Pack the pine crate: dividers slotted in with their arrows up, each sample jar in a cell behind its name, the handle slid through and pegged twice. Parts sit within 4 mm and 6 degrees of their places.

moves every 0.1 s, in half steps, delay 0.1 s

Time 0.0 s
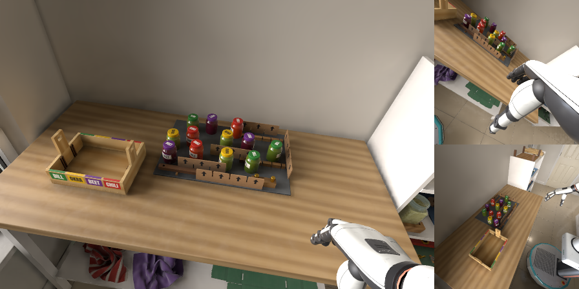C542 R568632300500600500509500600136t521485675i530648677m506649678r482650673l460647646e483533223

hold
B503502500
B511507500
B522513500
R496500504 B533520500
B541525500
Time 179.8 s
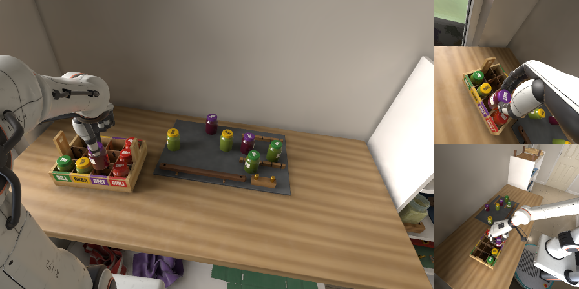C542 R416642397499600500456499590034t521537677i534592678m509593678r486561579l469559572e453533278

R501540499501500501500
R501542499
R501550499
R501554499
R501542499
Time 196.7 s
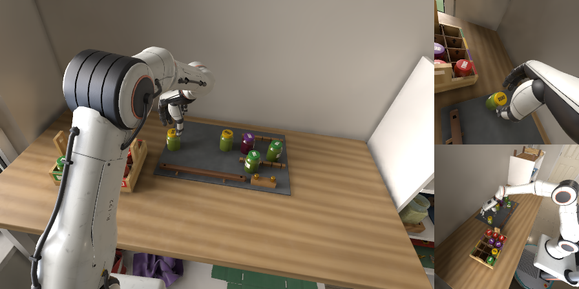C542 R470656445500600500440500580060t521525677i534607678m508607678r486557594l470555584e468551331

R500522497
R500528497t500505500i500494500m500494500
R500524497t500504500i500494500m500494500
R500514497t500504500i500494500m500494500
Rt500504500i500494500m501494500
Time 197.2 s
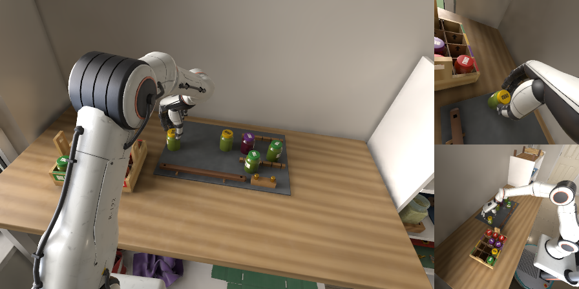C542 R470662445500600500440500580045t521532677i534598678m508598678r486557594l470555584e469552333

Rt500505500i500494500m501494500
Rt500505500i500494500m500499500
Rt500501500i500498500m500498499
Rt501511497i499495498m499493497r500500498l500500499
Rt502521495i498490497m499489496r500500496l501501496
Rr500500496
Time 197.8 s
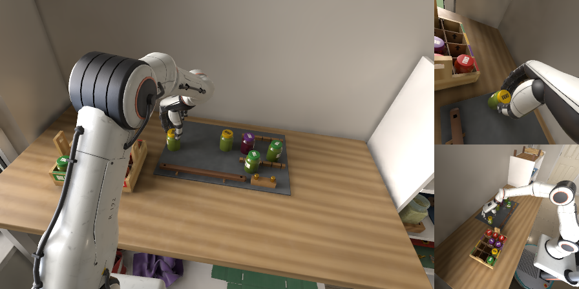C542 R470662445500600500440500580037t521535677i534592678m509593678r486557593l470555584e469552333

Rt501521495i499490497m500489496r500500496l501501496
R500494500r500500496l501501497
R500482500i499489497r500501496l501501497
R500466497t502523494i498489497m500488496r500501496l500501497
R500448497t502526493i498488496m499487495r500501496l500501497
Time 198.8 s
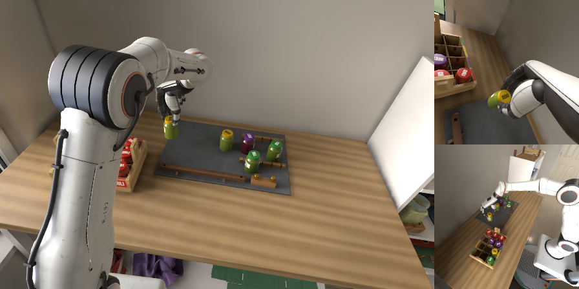C542 R467644444500600500440499580034t521536676i534591678m508592678r486559581l469559573e466547326

R411466460
R404480456499496501500
R402486455499494501500
R402488455
R402488455500496500500
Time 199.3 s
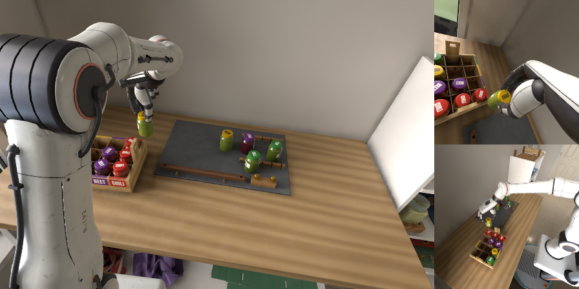C542 R444635434500600501437499578034t521536676i534591678m508592678r486560580l469559573e457539313

R401490454499496501500
R401494454499496501500
R402504455
R408512458
R415516459500498503500
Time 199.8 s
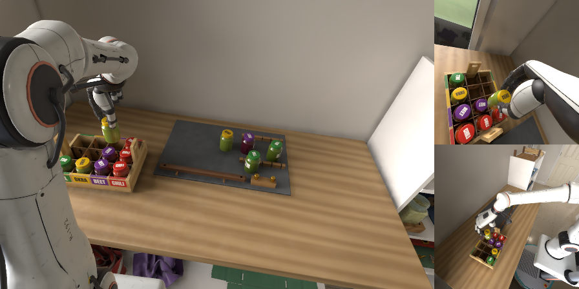C542 R417634421500600500435500576034t521536676i534591678m508592678r486560580l469559573e451536302

R434514468
R455512477
R478506488
hold
hold
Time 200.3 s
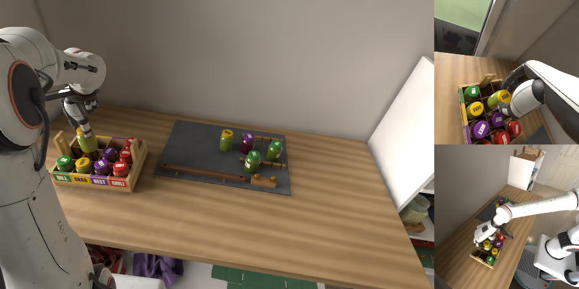C542 R401639414500600500434500575034t521536676i534591678m508592678r486560580l469559573e449535299

hold
hold
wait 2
R504496498
hold
hold
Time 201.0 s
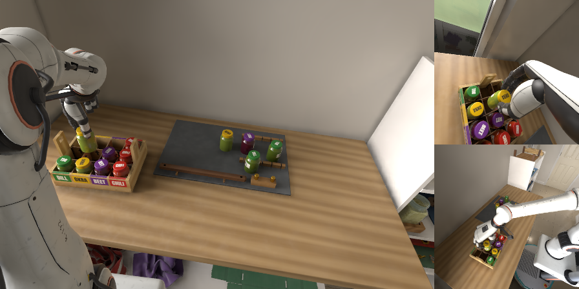C542 R401639414499600500434499575034t521536676i534591678m508592678r486560580l469559573e449535299

hold
R500512497501500499500
R500530497
R500538497503500500500
R501536499
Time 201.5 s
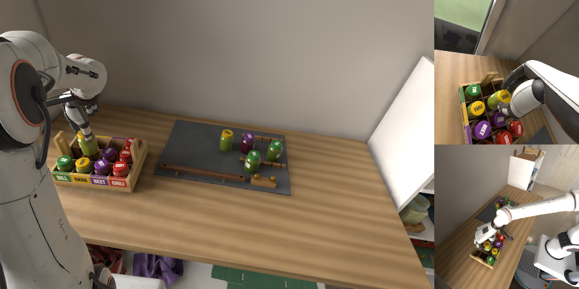C542 R401643414500600501434499575034t521536676i534591678m508592678r486560580l469559573e448536300

R503540497
R503544497
R503550497
R501550499
R501540499
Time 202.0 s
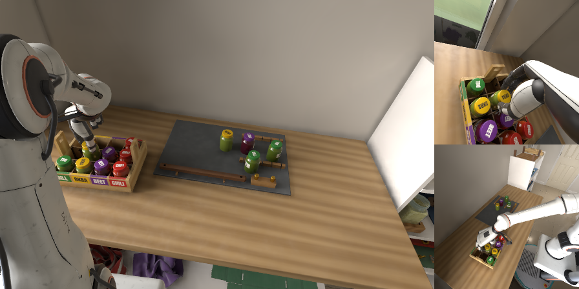C542 R401656414500600501434499575034t521536676i534591678m508592678r486560580l469559573e447537306

R503526497
R503510497
R501500499501500499500
hold
hold
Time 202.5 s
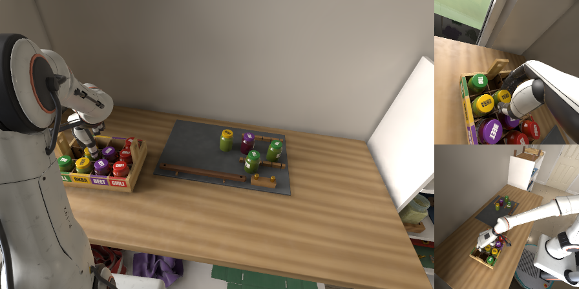C542 R401662414501600502434499575034t521536676i534591678m508592678r486560580l469559573e446538309

Rt502521495i498489497m500489496
Rt501507499i499496499m500496499
Rt500499500i500501500m500501500
Rt500499500i500501500m500501500
Rt500499500i500502500m500502500
Rt500498500i500502500m500502500
Rt500495500i500507500m500507500r500499502l500499502
Rt500490500i500512500m500512500r500498506l500498505
Rt500493500i500511500m500510499r500499505
Rt500497500r500498509l502496505
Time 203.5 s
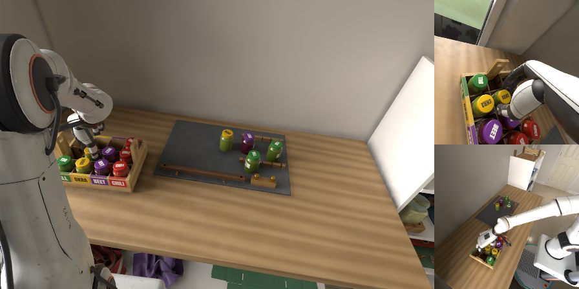C542 R401662414501600502434499575051t521529677i534601678m509602679r486559583l469558575e446538309

Rr500499507l502497505
Ri499500500r500499506
R501496499l500500502
R501478499r500500502l500501502
R501456499
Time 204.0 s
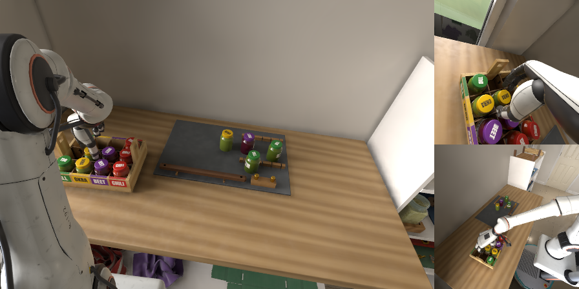C542 R401662414501600502434499575060t521526677i534607678m509607678r486557593l470554582e446538309

R504434498
R508420497l500501501
R523416502
R540422507499502501500
R568442512499506501500
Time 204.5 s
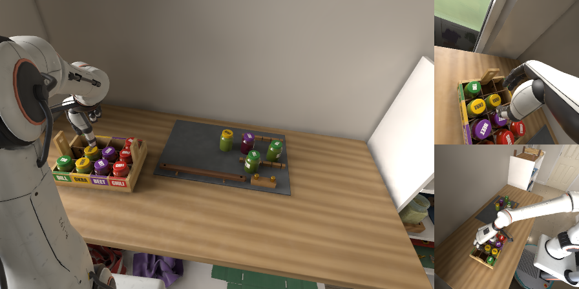C542 R403644414500600503434498575060t521526677i533607678m509607678r486557594l470555584e449536300

R592464516499508499500
R602482519499508499500
R605492519497506500500
R608496519497506500500
R607496521499508499500
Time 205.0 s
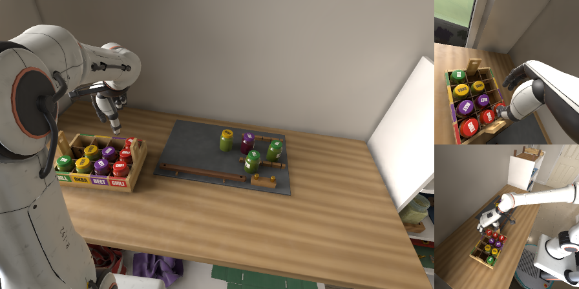C542 R426635419500600502439498579060t521526677i533607678m509607678r486557594l470556584e453535298

R605496519500510497500
R605496519500508497500
R605494519500508500500
R607494521500508500500
R605496519500508497500
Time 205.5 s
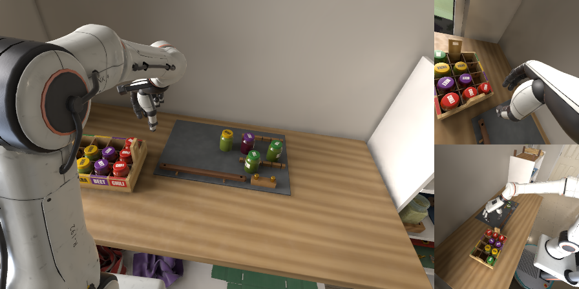C542 R455634426499600501445498584060t521526677i533607678m509607678r486557594l470556584e458537304

R605496519500508497500
R602496519499508499500
R604494518499508499500
R604494518501508499500
R604494518501508499500
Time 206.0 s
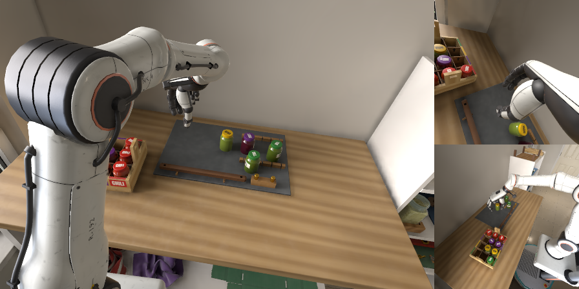C542 R483633432499600500451499587060t521526677i533607678m509607678r486557594l470556584e467541314

R604496518499508499500
R602496519500508497500
R602496519501508499500
R601498518501508499500
R601512518500508497500
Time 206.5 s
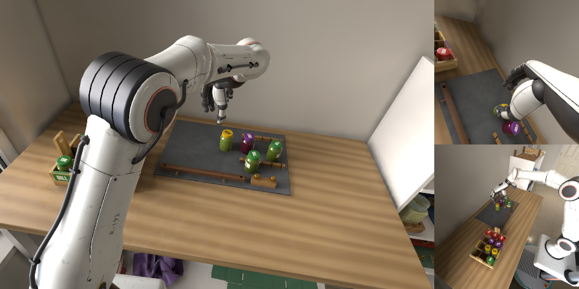C542 R512632438499600500458499591060t521526677i533607678m509607678r486557594l470556584e479549323

R595526518501508499500
R587548516
R577564515501502499500
R563576512
R554574510
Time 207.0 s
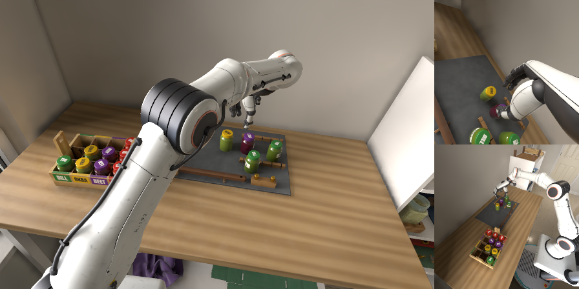C542 R537642444499600500462500593060t521526677i533607678m509607678r486557594l470556584e494563333

R540560507
R528542505
R511520502
hold
hold
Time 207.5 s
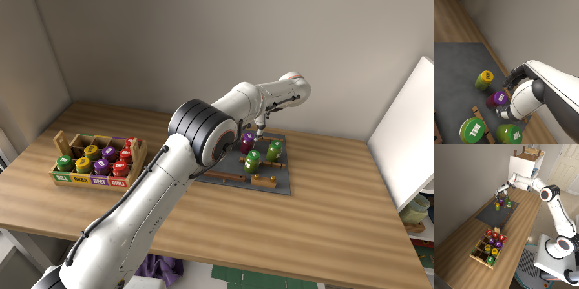C542 R548656446499600500462500593060t521526677i533607678m509607678r486557594l470556584e501574338

hold
hold
hold
R496496499
hold
R496496499
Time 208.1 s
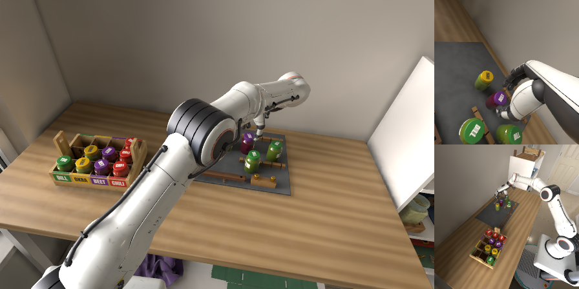C542 R547656446500600500462500593060t521526677i533607678m509607678r486557594l470556584e500574338

hold
hold
R499510499t500505500i500495500m500496500
R499522499t500506500i500494500m500495500
R497528497i500494500m500495500
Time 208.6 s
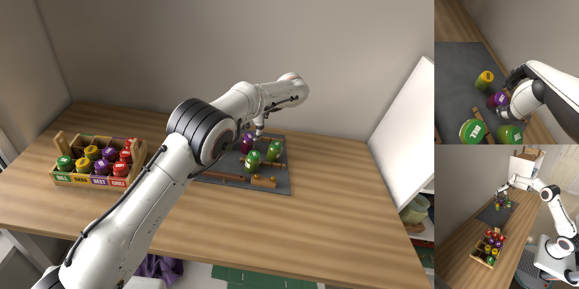C542 R547658446500600500462500593055t521528677i533604678m509605678r486557594l470556584e500574338

R498524496t500505500i500494500m500495500
R498514496t500504500i500494500m500495500
Rt500504500i500494500m500495500
Rt500505500i500494500m500495500
Rt500505500i500494500m500495500
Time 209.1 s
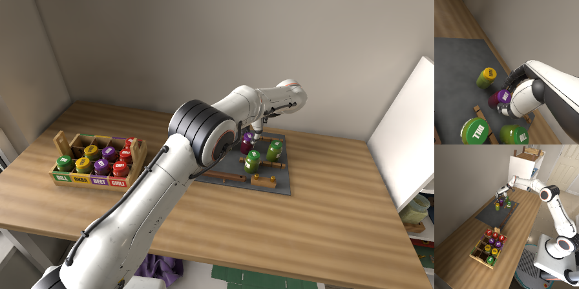C542 R547662446500600500462500593040t521535677i533595678m509597678r486557594l470556584e501575339

Rt500500499i500499499m500495500
R499498499t500506498i500496498m500498499
Rt501518496i499491498m500495498r500500497l500500497
Rt502527493i498487497m500491496r500500496l501500496
Rt502521495i498489497m500493497r500500496l501501496
R499496499m500492497r500500496l501501496
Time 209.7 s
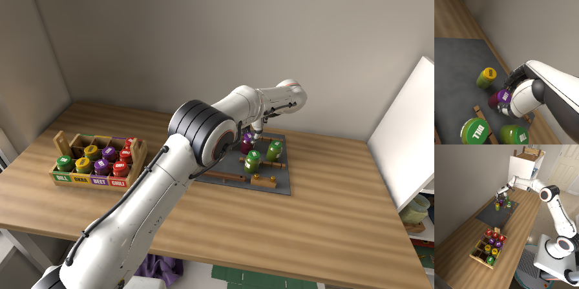C542 R547662446500600500462500593035t521537676i534593678m509594678r486557591l470556582e501575339

R499484499r500500496
R499468499t502521495r500500496l500501497
R499448499t503524494i498487497m500491497r499501496l500501497
R496434499t503526493i498486496m499489496r499501496l500501497
R487422496t503528492i498485496r500501496l500501497
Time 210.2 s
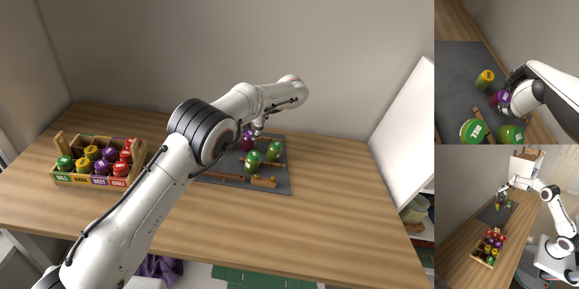C542 R547657446500600500462500593035t521537676i534593678m509594677r486557585l470558576e500573338

R474416495m500488495r500501497l500501497
R449426493500496500500r500502498l500501498
R425444490500492500500r499502498
R405466487497492500500
R398482486497492500500r499502499
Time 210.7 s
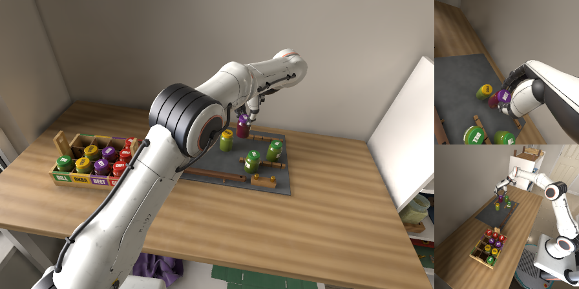C542 R537638445500600501460499592034t521538676i534592678m509594677r486559580l469559572e493563333

R392490486499490501500
R393492485500490500500
R393492485499490501500
R393492485500490503500
R396492488500490503500
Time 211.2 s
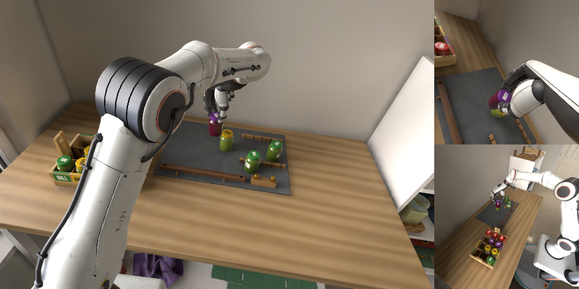C542 R508636441501600500452500588034t521538676i534592678m509594677r485561580l469559572e479550326

R396490488499492501500
R395492486499492501500
R393492485500490500500
R396492485500490500500
R396490488500490503500
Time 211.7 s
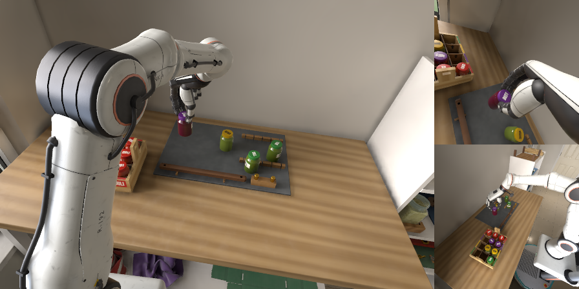C542 R480635437501600500445500584034t521538676i534592678m509594677r485561580l469559572e467543318

R396492488500490503500
R395492486500492503500t504528492
R396492485499492501500
R396494485500492500500
R398500486501492501500
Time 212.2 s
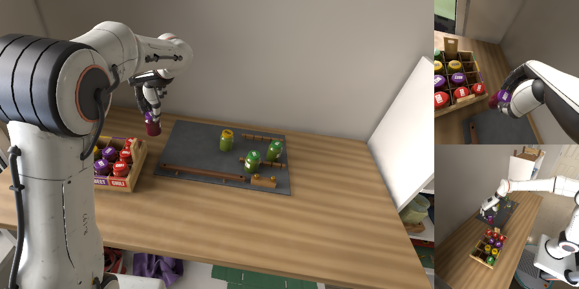C542 R451633433500600500438501579034t522538676i534592678m509594677r485561580l469559572e459540313

R398506486500494503500
R403512486500496503500
R413518487
R433516489501498501500
R453512492
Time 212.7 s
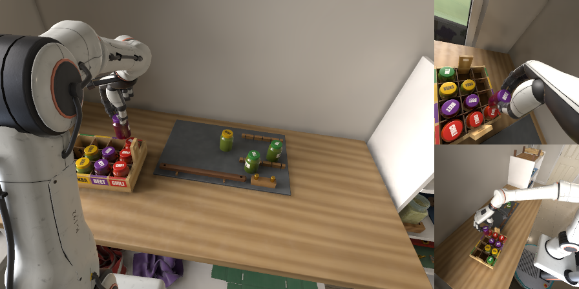C542 R424637430500600500435501576034t522538676i534592678m509594677r485561580l469559572e452538311

R477506495
hold
hold
hold
hold
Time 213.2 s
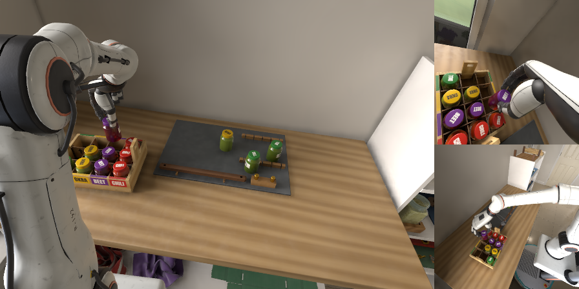C542 R417639429500600500434500575034t522538676i534592678m509594677r485561580l469559572e451539311

hold
R503496497
R504496496
hold
R503496497
hold
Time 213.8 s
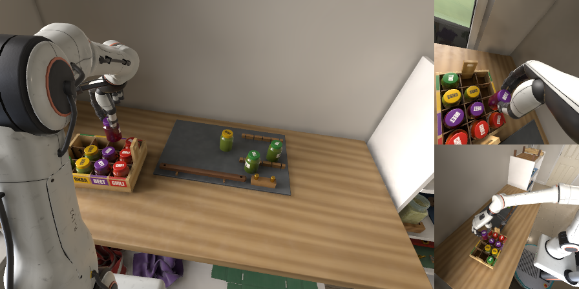C542 R418639429500600500434500575034t522538676i534592678m509594677r485561580l469559572e451538310

hold
R503512497500500503500
R503528497
R503538497499500504500
R501536499
R501540499
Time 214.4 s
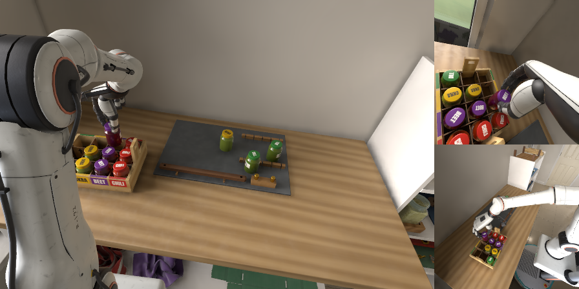C542 R418646429498600499434499575034t522538676i534592678m509594677r485561580l469559572e451539313

R501544496
R503550497
R501550499
R500540497
R500524497
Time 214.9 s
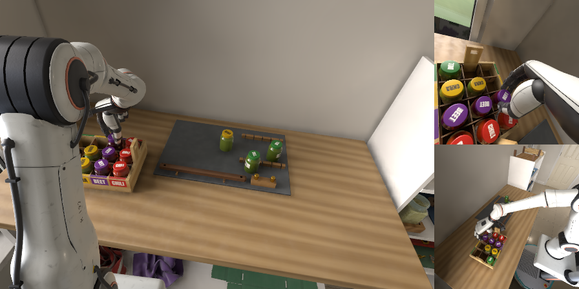C542 R418659429498600499434499575034t522538676i534592678m509594677r485561580l469559572e451542319

R503508497
R503500497
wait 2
R501498499t501514497i499492498m500494498
Rt501500500i500499500m500499500
Rt500499500i500501500m500501500
Rt500499500i500502500m500502500
Rt500499500i500502500m500502500
